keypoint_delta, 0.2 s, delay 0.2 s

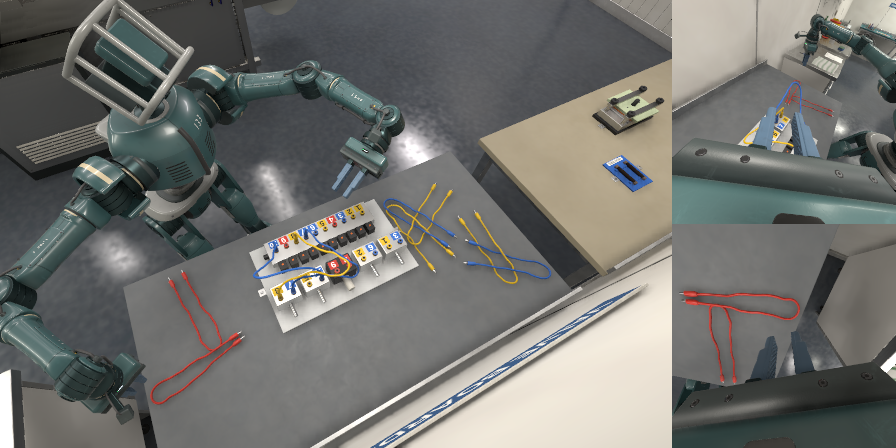R -464 908 75, -2 100 3, -53 2 -85, 21. L 24 695 494, -57 40 -72, -78 0 62, 23. Base. Camera 1955, 1 87 50, 100 -1 0

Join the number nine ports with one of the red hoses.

R494593460473499513477498510 L500500500 B500500500
